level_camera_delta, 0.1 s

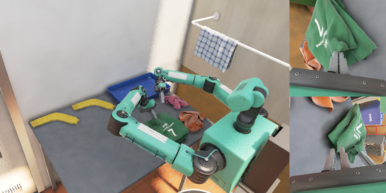R 211 990 1240, 16 64 -75, 14 -76 -63, 12. L 150 994 1077, 58 80 -15, -78 60 20, 2. Base. Camera 1100, 5 61 79, 100 -9 0

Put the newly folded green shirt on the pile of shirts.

R500500500 L486504498499501494498 B500500500
